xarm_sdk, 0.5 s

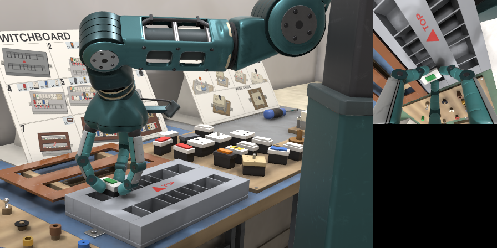R 119 354 48, 2 2 -100, -96 28 -2, 26, tips 0 -22 152, 17 10 152, -19 11 152. Base. Camera -674 336 340, 97 -11 -23, -11 -99 4
arm.set_servo_cartesian([119.1, 353.8, 48.2, -178.9, 1.4, -106.0])
arm.set_gripper_position(147)
arm.move_thumb(0.0, -22.0, 151.8)
arm.move_index(17.1, 9.9, 152.0)
arm.move_middle(-18.7, 10.8, 151.7)
base.move(0.0, 0.0, 0.0)

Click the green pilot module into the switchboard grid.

arm.set_servo_cartesian([119.4, 354.0, 52.9, -178.9, 1.4, -106.0])
arm.set_gripper_position(185)
arm.move_thumb(0.0, -24.0, 151.8)
arm.move_index(21.5, 12.7, 152.0)
arm.move_middle(-20.9, 12.2, 151.8)
base.move(0.2, 0.0, 0.0)
